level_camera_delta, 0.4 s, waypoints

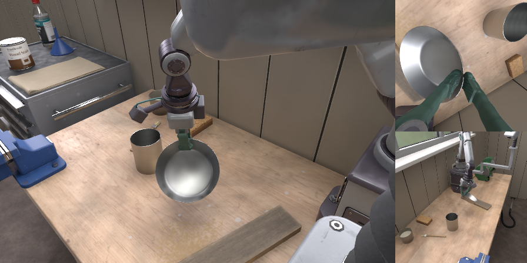R -40 371 484, 1 97 24, -1 -24 97, 3. Camera 558, -2 58 81, 100 3 0

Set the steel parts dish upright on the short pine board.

R529549463456477492497
